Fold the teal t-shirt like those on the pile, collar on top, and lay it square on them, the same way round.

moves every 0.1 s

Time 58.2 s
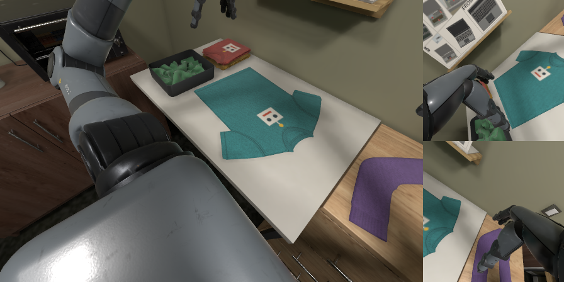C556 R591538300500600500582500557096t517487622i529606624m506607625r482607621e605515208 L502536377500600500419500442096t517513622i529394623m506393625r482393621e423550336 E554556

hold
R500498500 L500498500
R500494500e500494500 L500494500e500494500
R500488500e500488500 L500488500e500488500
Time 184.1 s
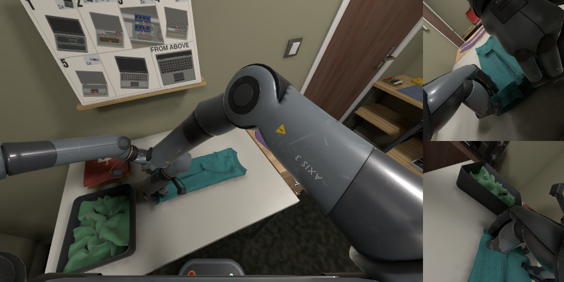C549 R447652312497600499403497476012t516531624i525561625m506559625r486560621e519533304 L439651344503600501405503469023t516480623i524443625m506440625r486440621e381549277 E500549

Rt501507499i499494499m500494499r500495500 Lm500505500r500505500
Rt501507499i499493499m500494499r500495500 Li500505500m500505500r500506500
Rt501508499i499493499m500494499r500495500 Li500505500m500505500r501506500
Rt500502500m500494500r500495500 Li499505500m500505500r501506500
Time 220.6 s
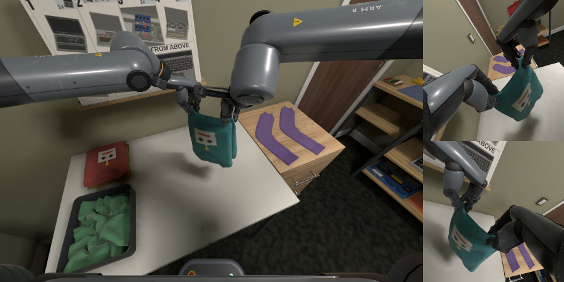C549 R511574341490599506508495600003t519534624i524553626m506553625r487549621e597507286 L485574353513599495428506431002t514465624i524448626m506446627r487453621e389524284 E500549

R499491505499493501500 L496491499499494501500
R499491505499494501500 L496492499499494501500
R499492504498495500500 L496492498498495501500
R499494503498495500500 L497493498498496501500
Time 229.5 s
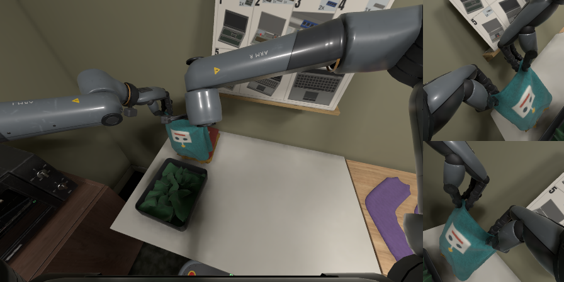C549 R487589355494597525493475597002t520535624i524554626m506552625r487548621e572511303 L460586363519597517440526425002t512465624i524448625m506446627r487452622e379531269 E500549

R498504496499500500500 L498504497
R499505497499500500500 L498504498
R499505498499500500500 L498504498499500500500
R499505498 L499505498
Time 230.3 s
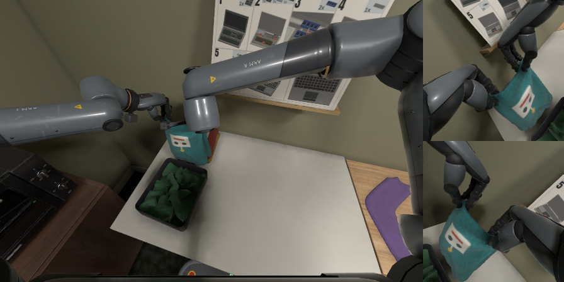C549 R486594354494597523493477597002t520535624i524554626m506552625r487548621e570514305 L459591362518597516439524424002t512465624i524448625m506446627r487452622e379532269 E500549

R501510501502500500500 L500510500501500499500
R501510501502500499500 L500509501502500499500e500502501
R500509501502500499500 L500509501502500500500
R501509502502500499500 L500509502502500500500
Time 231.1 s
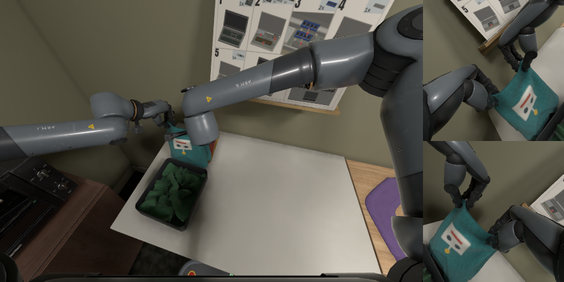C549 R487602357496595530493470595002t520535624i524554626m506552625r487548621e567518307 L460599365520595523440530426002t512465624i524448625m506446627r487452622e379538271 E500549

R504507509505500499500 L503508509505501498500
R504507510505501499500 L503507510505500499500
R504507511505501498500 L504508511505500499500
R504507511505501498500 L504507511504501498500
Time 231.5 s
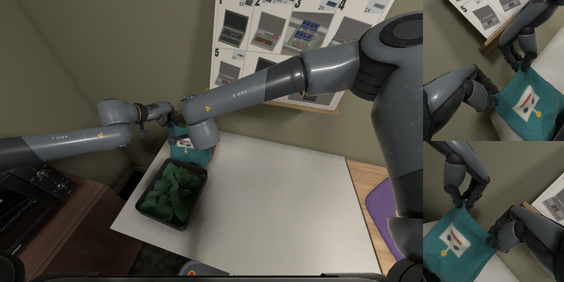C549 R488605361498593536493464593002t520535624i524554626m506553625r487548621e565520308 L461602369522593528440536428002t512465624i524448625m506446627r487452622e379545273 E500549

R504508511504500499500 L503508511504501498500
R504508510504500499500 L503508511504500499500
R504507509504500499500 L504507510504500499500
R503507508503501499500 L503507509504501499500
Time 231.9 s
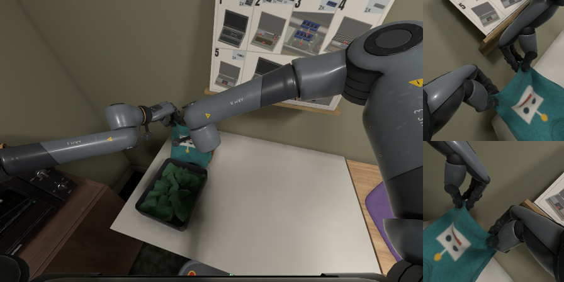C549 R490609366500591542493458590002t520535624i524554626m506553625r487548621e563523309 L463606374524591534440542432002t512465624i524448625m506445627r487452622e381553275 E500549

R503508508503501499500 L503508508503501499500
R503508508503500499500 L503508508503500499500
R503507508502500499500 L503508508
R503507508502500499500 L503508508502500499500
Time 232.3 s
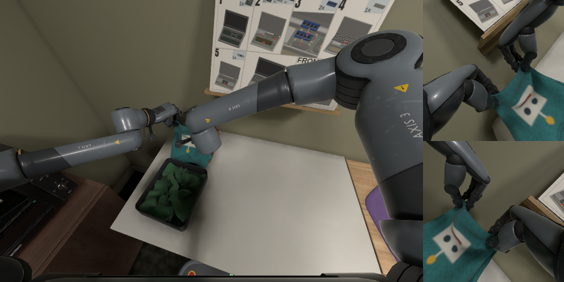C549 R492612370502589546493455589002t520535624i524554626m506553625r487548621e562525310 L465610378526589537440545433002t512465624i524448625m506445627r487452622e383560277 E500549

R503507508503500499500 L503507508503501499500
R503507507 L502507508
R503507507502501500500 L502507508502500500500
R503507507502501500500 L502506507502500500500
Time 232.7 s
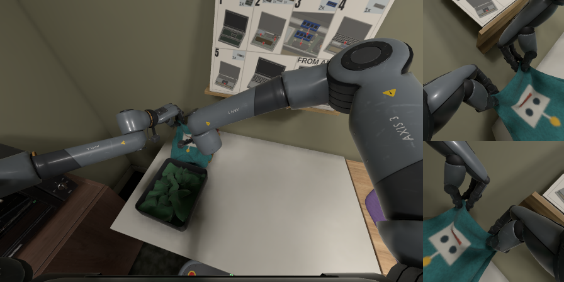C549 R493615373503588548493452587002t520535624i524554626m506553625r487548621e561528311 L466613382527588540440548435002t512465624i524448625m506445627r487452622e385565278 E500549

R503506507502500499500 L503507506
R503505507 L502505507502500499500
R502505506501500500500 L502505506
R502504505 L501505505501500500500
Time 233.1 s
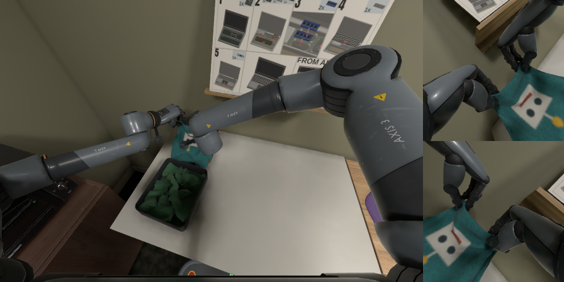C549 R494618376503587550493450587002t520535624i524554626m506553625r487548621e560531311 L467615385528587542441550437002t512464624i524448625m506445627r487452622e387569280 E500549

R501503503 L501503503
hold
hold
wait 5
L500500500
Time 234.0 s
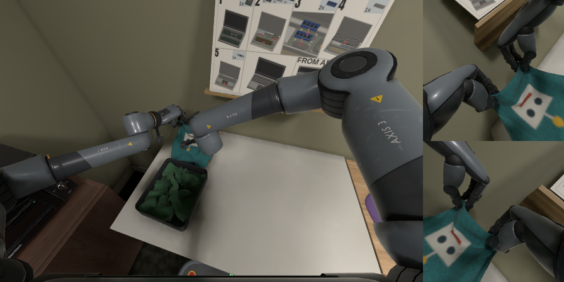C549 R494619377503586550493450586002t520535624i524554626m506553625r487548621e560531312 L467616385528586542441550437002t512464624i524448625m506445627r487452622e388570280 E500549

R501501501501500499500 L501501502501500500500
R502502504 L502502504
R503503506501500500500 L502503506501500499500
R503503507502501500500 L502503508
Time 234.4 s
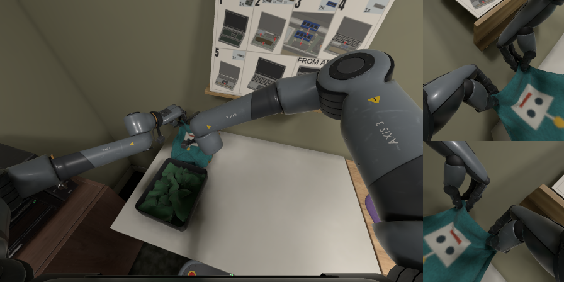C549 R495619379504586551493449586002t520535624i524554626m506553625r487548621e560532312 L468617387528586543441551437002t512464624i524448625m506445627r487452622e389571281 E500549

R503504507 L503504508502501500500
R503505508502500499500 L503504508
R503505509 L503506509502500500500
R503505509502500499500 L503506510502500499500
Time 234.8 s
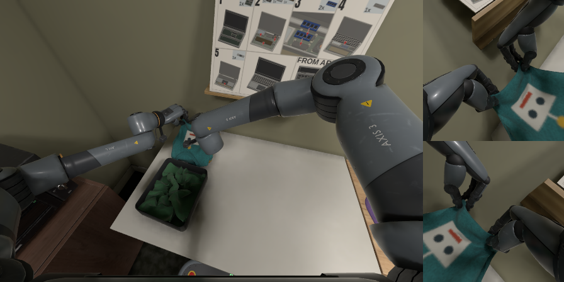C549 R496621382505585553493447585002t520536624i524554626m506553625r487548621e559534312 L469619391529585545440552439002t513464623i524448625m506445627r487452622e392574283 E500549

R504506510 L503507510
R504507510502500500500e491503501 L503507510502500499500
R504506511502500500500e488501501 L504507511
R503506511502500499500e490501500 L503508511502500500500
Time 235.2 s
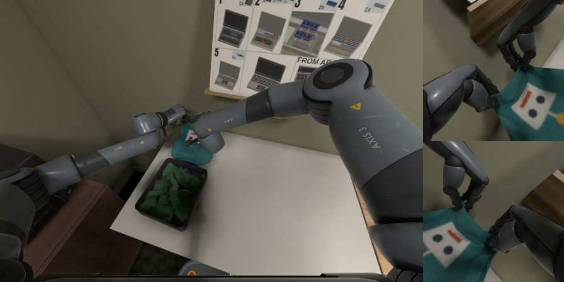C549 R497624387505583555493445583002t520536624i524554626m506553625r487548621e555536312 L471622396530583546441554440002t513464623i524448625m506445628r487452622e396577286 E500549

R504507510502501499500 L504507511502501500500
R504508510 L504509511502501499500
R504508511501500500500 L504508511
R504508510502500500500e491505500 L503509511501500500500
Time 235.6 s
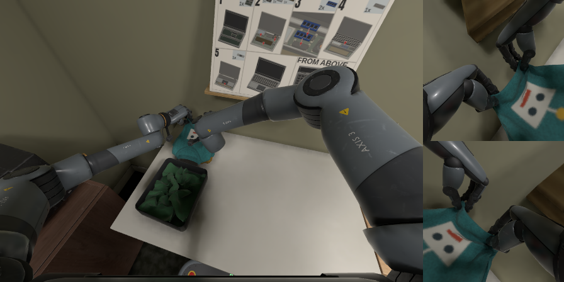C549 R499628392506582557493444582002t520536624i524554626m506553625r487548621e553539313 L472626400531582548441556442002t513464623i524448625m506445628r487452622e401580289 E500549

R504508510e488504500 L503508511502500500500
R503507510501501499500e490506500 L503509510
R503507509501501499500 L503509509501500500500
R503508509 L503508509501501500500
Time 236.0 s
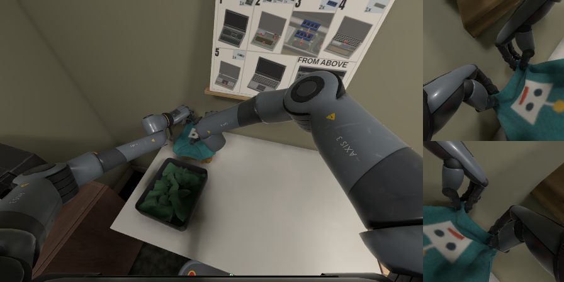C549 R501631396508581558493442581002t520536624i524554626m506553625r487548621e549541313 L474630405531581549441557443002t513464623i524448625m506445628r487452622e407582292 E500549

R503509509501500500500 L503508509
R503508508 L503509508501500499500
R503508506501500499500 L502508508
R502507506e491507499 L501508507501500500500
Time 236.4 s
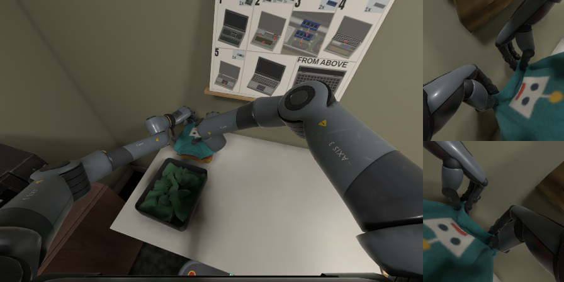C549 R502635399508580559493441581002t520536624i524554626m506553625r487548621e548546313 L475634409532580550441558444002t513464623i524448626m506445628r487452622e412583295 E500549

R502506506501501500500e490506499 L502507506i498525488
R502505506e491506499 L502507505
R501504505501500500500e494505499 L501505505
R501503504e496504499 L501503505501501500500
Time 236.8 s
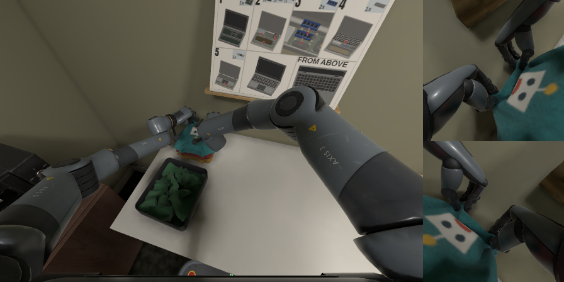C549 R503637402509580560494441580002t520536624i524554626m506553625r487548621e544548312 L476636411532580551441559445002t513464623i524448625m506445628r487452622e417584297 E500549

L501504502
hold
hold
hold
hold
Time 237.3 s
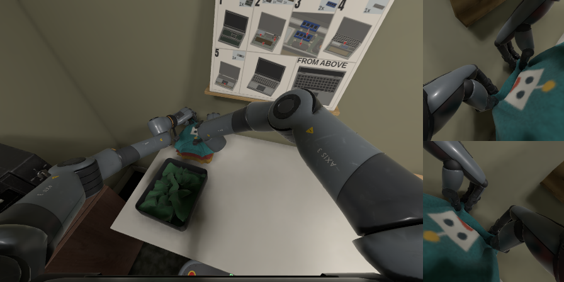C549 R503638403509580560494440580002t520536624i524554626m506553625r487548621e544549312 L476637412533580551440559446002t513464623i524448625m506445628r487452622e418584297 E500549

hold
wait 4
L500499500
R501498500 L500498500
R501497500500501500500 L500497501499500500500
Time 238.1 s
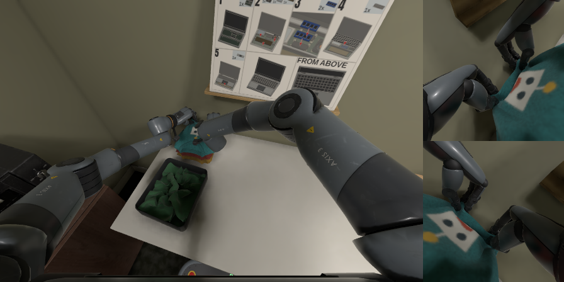C549 R503638402509580560494440580002t520536624i524554626m506553625r487548621e544549312 L476637412533580550440559445002t513464623i524448625m506445628r487452622e418584297 E500549

R501496500 L501496501
R501496500499500500500 L501495500
R502496499498500500500 L501495499499501501500
R502495499 L502495499498501501500
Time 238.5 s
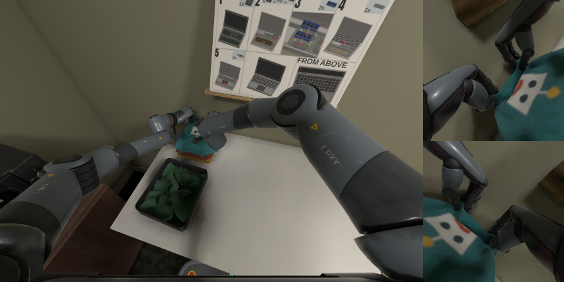C549 R503636402509581558495442581002t520536624i524554626m506553625r487548621e545547312 L477635412532581549440557445002t513464623i524448625m506445628r487452622e417582298 E500549

R502495499499501501500 L502494499
R502496499498501501500 L502495499498501501500
R502496498498500501500 L502495499498501501500
R503496498498500501500 L502495499498501501500
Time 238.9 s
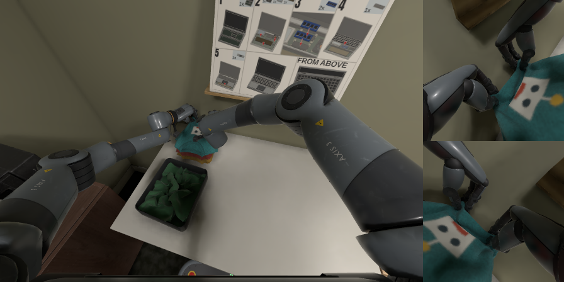C549 R504634402508582556496444583002t520536624i524554626m506553625r487548621e547544313 L477633411532582547439556444002t513464623i524448625m506445628r487452622e416579299 E500549

R503497498497501501500 L503497498497500501500
R503497499 L503496499497500501500
R503498498498500501500 L503497499498501501500
R502499498498500501500 L502497499498501501500
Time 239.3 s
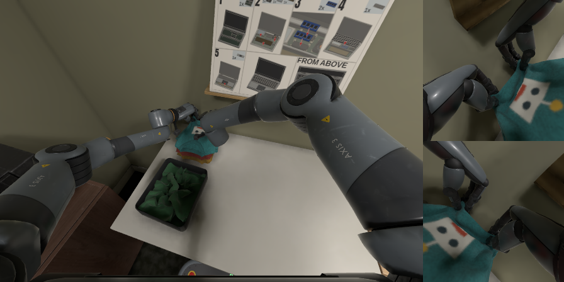C549 R505633401507584553498447585002t520536624i524554626m506553625r487548621e548542313 L479632411531585543437552442002t513464624i524448625m506445628r487452622e415575301 E500549

R502499498498500500500 L501498498
L500499499499500500500
hold
hold
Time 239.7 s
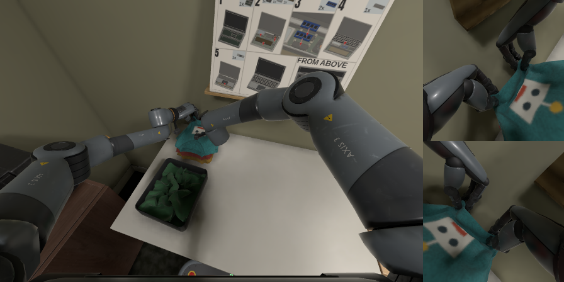C549 R505633400507585552498448585002t520536624i524554626m506553625r487548621e549541313 L479631410531585542437551442002t513464624i524448625m506445628r487452622e415574301 E500549

hold
R500497498 L500498497
R499495495 L499495494
R498493494501500500500 L497493493501500499500
R497492493 L497492493
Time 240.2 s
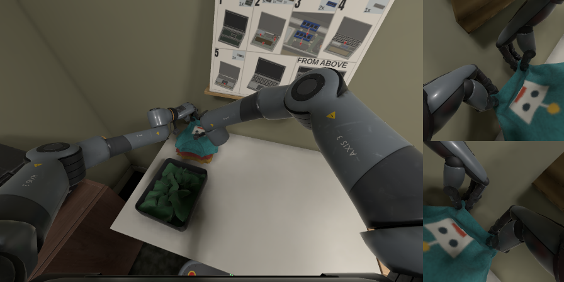C549 R505632399507585552498448585002t520536624i524554626m506553625r487548621e549539313 L478629409531585542437552442002t513464624i524448625m506445628r487452622e412574300 E500549

R497492493501500499500 L497493492501499500500
R497493493501500499500 L497492493502499500500
R497492492501499500500 L497492492
R497492491501499500500 L496491491
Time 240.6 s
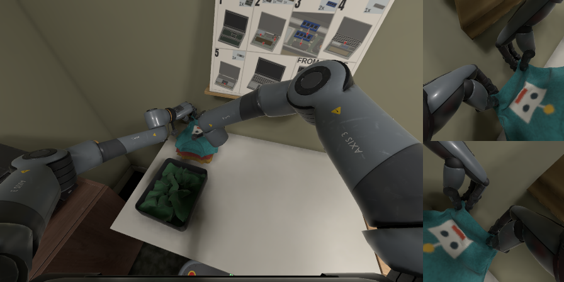C549 R504629396508584553497447585002t520536624i524554626m506553625r487548621e550536312 L477627406531584544438553442002t513464624i524448625m506445628r487452622e407574296 E500549

R497492491 L496491490500500499500
R497491490 L496491490
R496491490 L496491490501499500500
R496491489501499500500 L496491489
